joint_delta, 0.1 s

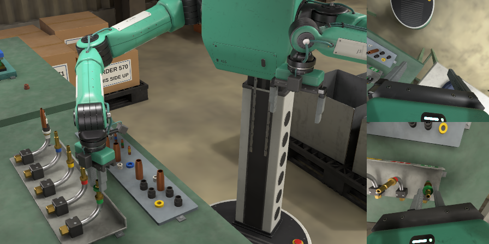R joints 77 22 -86 64 -101 83 -130, 731 -151 130, 1 0 -100, 13 99 0, 27. L joints 90 65 -76 131 99 -100 66, 426 283 331, 0 0 -100, 0 100 0, 110. Torso joints 739. Base. Camera 1501 606 884, -75 -47 -47, -52 85 -1

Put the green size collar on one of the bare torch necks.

R496499498496498496499473 L500500500500500500501500 B500500500
